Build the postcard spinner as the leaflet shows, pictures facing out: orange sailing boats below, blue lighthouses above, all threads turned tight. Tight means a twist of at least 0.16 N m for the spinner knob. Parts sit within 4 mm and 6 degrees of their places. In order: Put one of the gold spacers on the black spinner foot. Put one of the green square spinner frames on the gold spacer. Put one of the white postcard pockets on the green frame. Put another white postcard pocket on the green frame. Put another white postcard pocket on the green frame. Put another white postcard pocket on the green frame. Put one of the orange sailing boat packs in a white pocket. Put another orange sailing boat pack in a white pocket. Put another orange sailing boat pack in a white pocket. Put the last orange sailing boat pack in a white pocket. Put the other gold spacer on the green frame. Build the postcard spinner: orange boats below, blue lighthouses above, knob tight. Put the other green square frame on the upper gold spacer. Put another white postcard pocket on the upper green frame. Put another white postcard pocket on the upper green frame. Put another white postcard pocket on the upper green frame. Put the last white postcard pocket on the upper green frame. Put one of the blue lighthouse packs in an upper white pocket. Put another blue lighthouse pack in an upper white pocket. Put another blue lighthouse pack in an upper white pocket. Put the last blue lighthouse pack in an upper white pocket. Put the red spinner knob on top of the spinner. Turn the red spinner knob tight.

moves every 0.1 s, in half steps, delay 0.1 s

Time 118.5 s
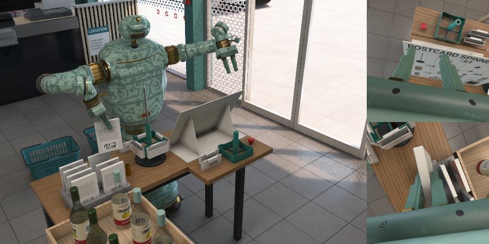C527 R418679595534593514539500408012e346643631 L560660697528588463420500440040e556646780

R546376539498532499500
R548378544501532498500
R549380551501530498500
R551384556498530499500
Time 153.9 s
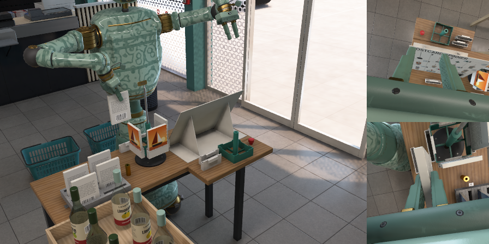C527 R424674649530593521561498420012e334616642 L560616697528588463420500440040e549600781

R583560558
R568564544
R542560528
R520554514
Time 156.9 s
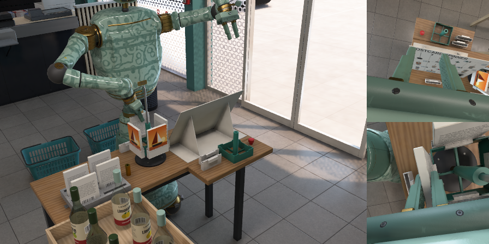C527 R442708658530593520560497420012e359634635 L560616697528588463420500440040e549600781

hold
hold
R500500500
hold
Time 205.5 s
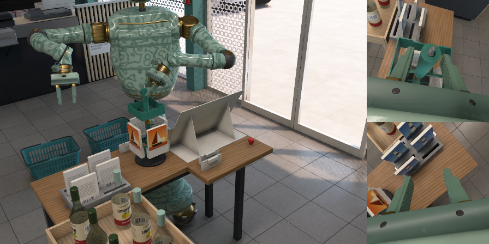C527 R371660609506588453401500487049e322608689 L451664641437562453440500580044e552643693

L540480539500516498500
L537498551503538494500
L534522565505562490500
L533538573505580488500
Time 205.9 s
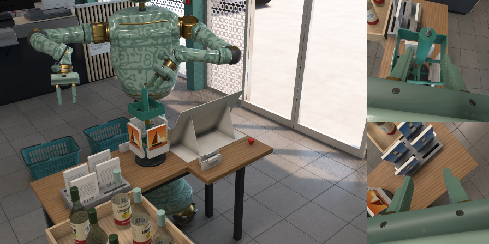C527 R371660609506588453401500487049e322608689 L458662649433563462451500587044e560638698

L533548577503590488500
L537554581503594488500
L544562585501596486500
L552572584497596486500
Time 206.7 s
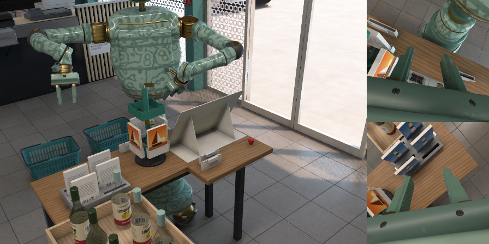C527 R371660609506588453401500487049e322608689 L477688682455578544571501571044e561633697

L568586570487594491500
L564580565486596495500
L557572559486596497500
L553564554486594499500
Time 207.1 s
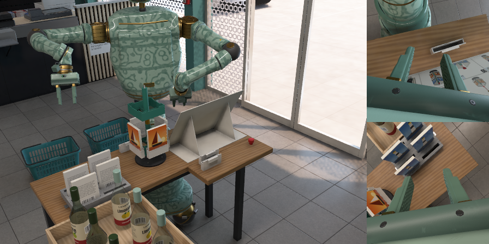C527 R371660609506588453401500487049e322608689 L491706697494585553599501511044e556632692

L546560548486594503500
L540564543486590505500
L533572537489584507500
L522570526493562507500
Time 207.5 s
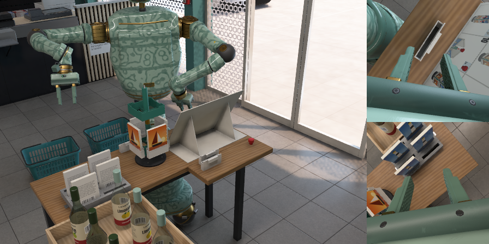C527 R371660609506588453401500487049e322608689 L501720707524590537584500446044e549633687

L511562515496532502500
L505542506
hold
hold
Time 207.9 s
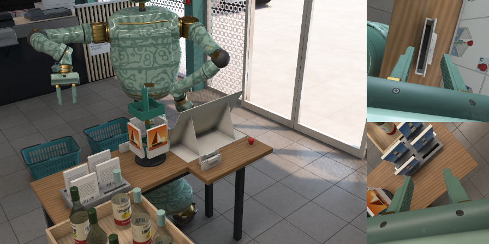C527 R371660609506588454401500487049e322608689 L504733711531591526564500423044e543639685

L498502500
L496520498
L496538498
L496548498e491538511
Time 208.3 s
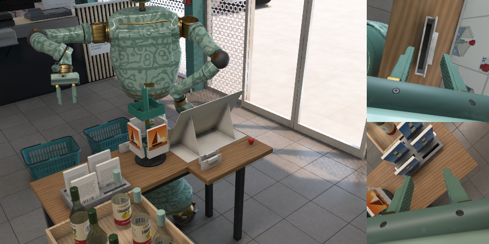C527 R371660609506588453401500487049e322608689 L504735711531591526565500424044e542641685

L498554500
L500552500
L500546500
L498526500
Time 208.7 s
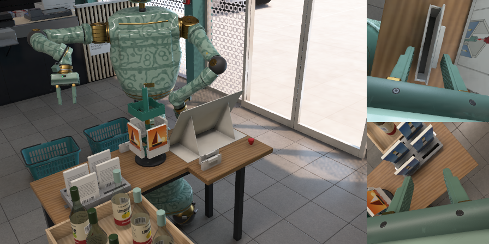C527 R371660609506588453401500487049e322608689 L503746710531591526565500424044e540649688

L500508502
L500500502
L500500502500500502493
hold
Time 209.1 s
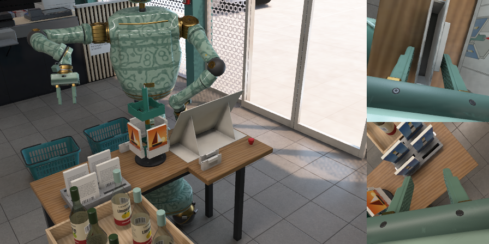C527 R371660609506588453401500487049e322608689 L503750710531591526565500424044e538651688

L500500500500500500493
hold
L500498500500500500493
hold
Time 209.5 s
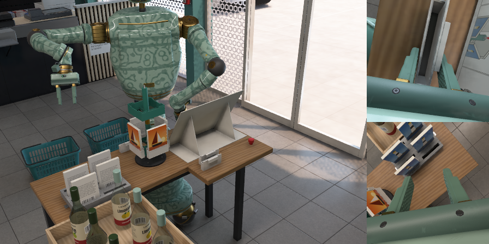C527 R371660609506588453401500487049e322608689 L503750710531591526565500424030e539651688

hold
hold
L500478500500498500495
L498456496500492500500
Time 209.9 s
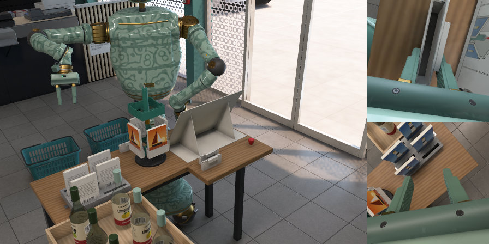C527 R371660609506588453401500487049e322608689 L503749710531591526565500424026e539651688

L491432485500474500500
L480416476500454498500
L473400464500436498500
L466390455502422500500
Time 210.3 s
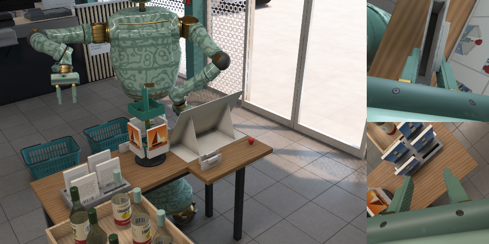C527 R371660609506588453401500487049e322608689 L500734707524592532581500441026e544643687

L463384449502416500500e556458525
L463380445500412500500e551462528
L465382441500412500500
L464382435500410500500
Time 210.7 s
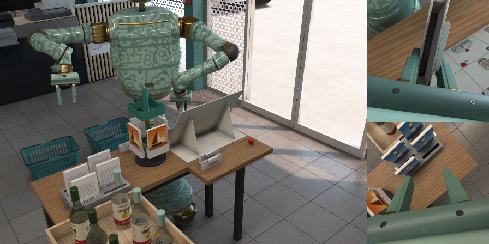C527 R371660609506588453401500487049e322608689 L493709695501592540600500499026e555633691

L468386431502408502500
L471388422500406502500
L476394412500404500500
L483402401500404500500
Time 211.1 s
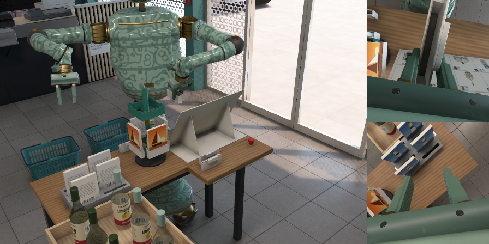C527 R371660609506588453401500487049e322608689 L487685680476592532580500561026e562626696

L496424388500408500500
L505446379498412500500
L497462374498408500500
L479470375498406500500
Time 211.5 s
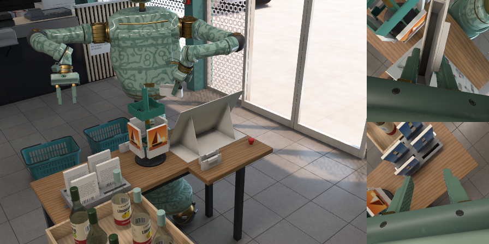C527 R371660609506588453401500487049e322608689 L486670656461592510525500597026e563622697

L452478384498404500500
L429488398496406500500
L425506420496418498500
L435522443498436498500
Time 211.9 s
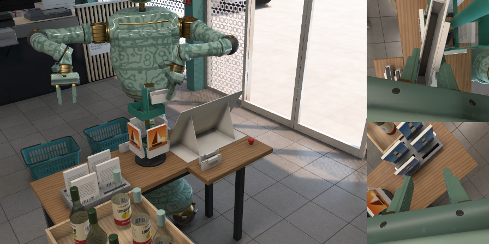C527 R371660609506588453401500487049e322608689 L475667633464592483459500591026e554623688

L459538471498464500500
L481544492498484500500
L494530503
L498510502
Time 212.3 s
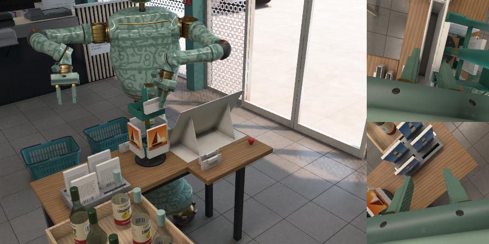C527 R371660609506588454401500487049e322608689 L468674628469592475438501579026e544627682

hold
hold
hold
L497504508498500502500
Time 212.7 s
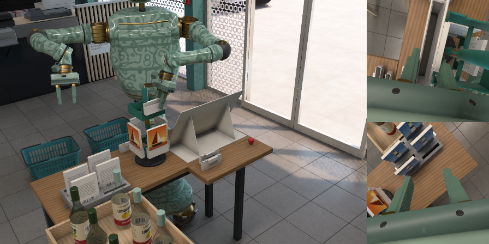C527 R371660609506588453401500487049e322608689 L468675628469592475438501579026e544628682

L491508515
L491518515498500502500
L495526510
L498530504
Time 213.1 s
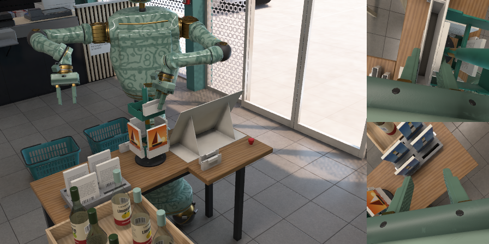C527 R371660609506588453401500487049e322608689 L466678630468591474438501579026e545629683

L500530502
L500528502
L500524502
L500522502
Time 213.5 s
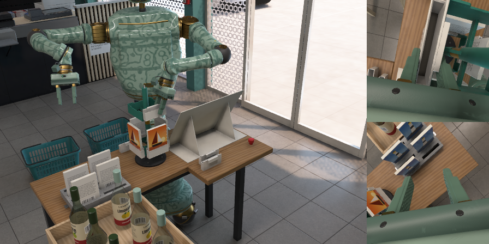C527 R371660609506588454401500487049e322608689 L466684630468591474438501579026e544633684

L500520502
L500512500
hold
hold
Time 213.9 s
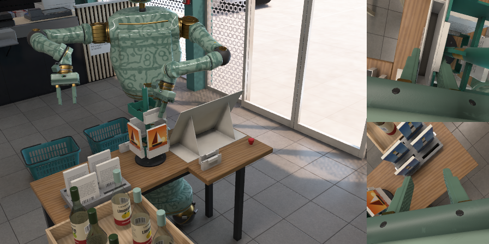C527 R371660609506588454401500487049e322608689 L466688630468591474438501579026e544635684

hold
R525506510502482500500 L500500502500500500514
R552512524502462500497 L500496502
R584524545504438502500 L500478502
R606532563506420503500 L500456500
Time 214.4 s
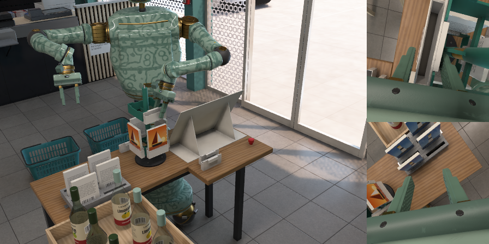C527 R376661611512589455403500474046e322608688 L466688630468591474438501579040e544635684

R613540578506412503500e514502479 L502442500
R610546591504414504500 L512440501500498500500
R601552602504420504500 L542450502500488502500
R590554611504426502500 L579462503498478502500
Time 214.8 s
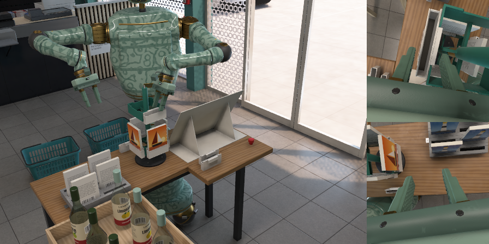C527 R399670626531591472435499424046e325609684 L467677630468591474438501578040e546630683

R584554615502430502500 L613472504498468502500
R582554615502434502500 L631478505498464500500
R582552615502436502500 L641482506500462500500
R582550613502436500500 L641484506500460502500
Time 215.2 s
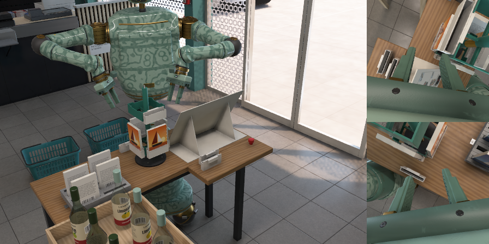C527 R417681649539592492481500402046e331614678 L489670631473590466423501564040e560626694

R584548613502436498500e574524445 L643484506498460502500
R586544611500436498500e589524442 L641482506498460500500
R586540607500438498500e603526443 L643482508498460500500
R581536601502442498500 L643484508498460500500
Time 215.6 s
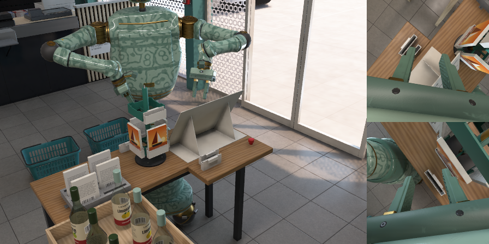C527 R435692672538592511528500404046e346619666 L518667632483589459408500539040e573623711

R565526579502454498500 L641484508498460500500
R547518554502466498500 L641482508498460500500
R523510528500482498500 L637482508498460498500
L627482507498464498500
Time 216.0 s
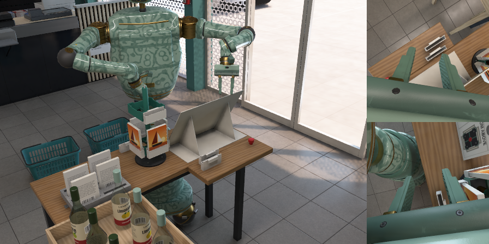C527 R449698689533591524559500419046e366624658 L549663634495589454401499510040e580620725

R498498500500500500500 L603486507498472498500
R498498500 L573492506500480498500
L536496503500488500500
R500500500
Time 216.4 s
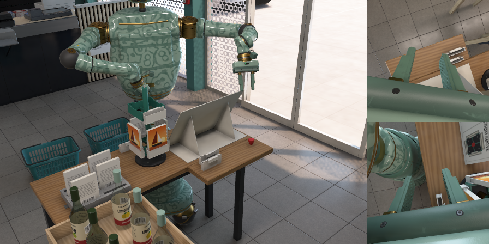C527 R450698690532591525561500421046e367624658 L571661636505588453401500489040e582618732

hold
hold
hold
hold
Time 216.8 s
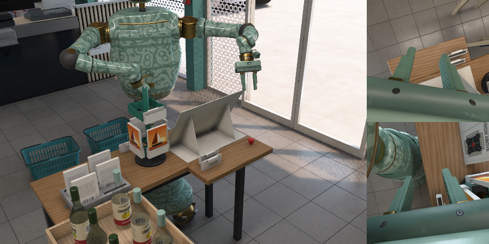C527 R450698690532591525561500421046e367624658 L573660636506588453401500487040e582618732

hold
L498498500
hold
L498500500
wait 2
B501498500
B506491500
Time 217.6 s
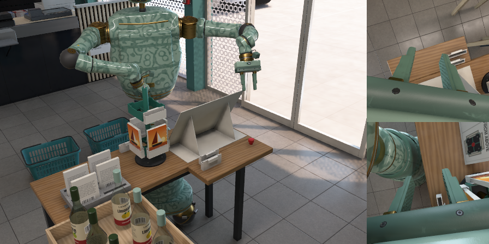C527 R450698690532591525561500421046e367624658 L572660636506588453401500487040e582618732

B512482499
B517474499
L493498495 B521467498
B524462498
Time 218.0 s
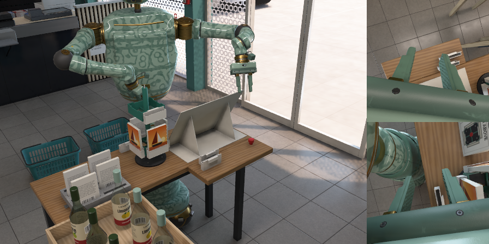C527 R443698684532591525561500421046e361624653 L565661629506588453401500487040e576618727

B526460498
B525461499
B523464499
B520469499
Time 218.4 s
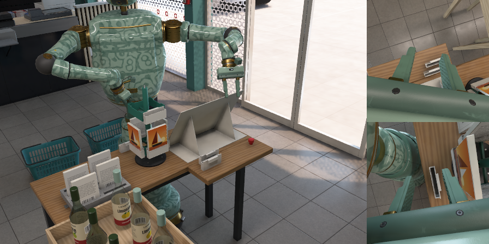C527 R427698671532591525561500420046e346624641 L549660615506588453401500488040e561618713

B515477499
B509486499
hold
hold
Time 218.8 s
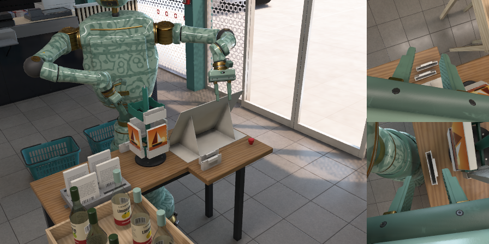C527 R419698664533591525560500420046e336624633 L540660608506588453401500488040e552618705

hold
hold
hold
hold
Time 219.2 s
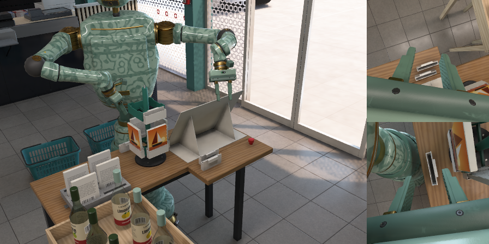C527 R419698665532591525560500420046e336624633 L541660609505588453401500488040e552618705

hold
R500520502
R500546500
R500576500
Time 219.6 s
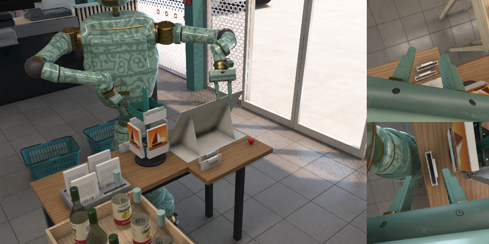C527 R419701665532591525560500420046e336625633 L541660609505588453401500488040e552618705

R500598500
R500610502
R500608502
R500586500
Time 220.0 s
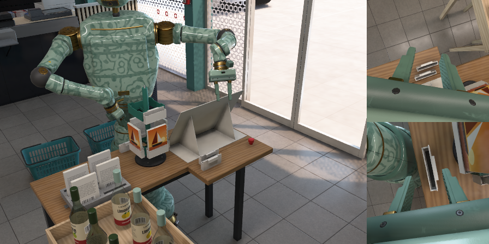C527 R419722665532591525560501420046e339638636 L541660609505588453401500488040e552618705

R498558500
R500530500
hold
hold
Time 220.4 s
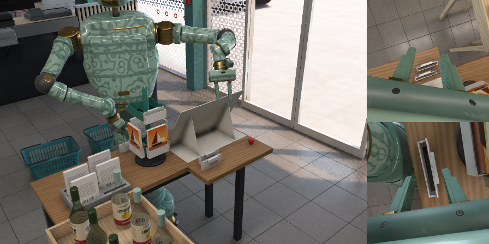C527 R419733665532591525560500420046e341646638 L541660609505588453401500488040e552618705

hold
hold
hold
R500498500
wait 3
R500520498
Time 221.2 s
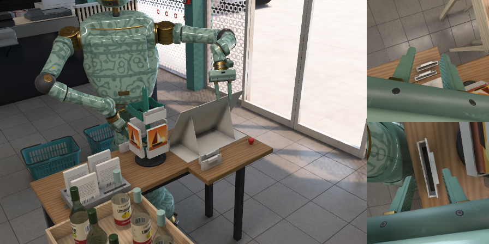C527 R419733665532591525560500420046e341646638 L541660609505588453401500488040e552618705

R499540494
R500552496
R500554498
R500554500
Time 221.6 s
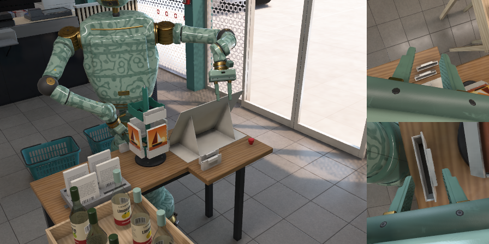C527 R419742664532591525560500420046e343650640 L541660609505588453401500488040e552618705

R500546500
R498528500
hold
R500500500
